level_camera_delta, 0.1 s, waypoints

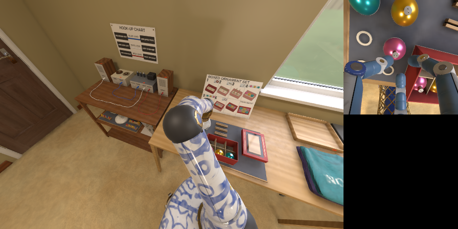R 197 646 416, 11 99 4, 82 -7 -57, 28, tips 0 -22 147, 19 11 147, -19 11 146. Base. Camera 761, 0 75 66, 100 0 0

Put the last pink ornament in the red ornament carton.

R495500505501502501499t500500500i500500500m500500500 B500500500
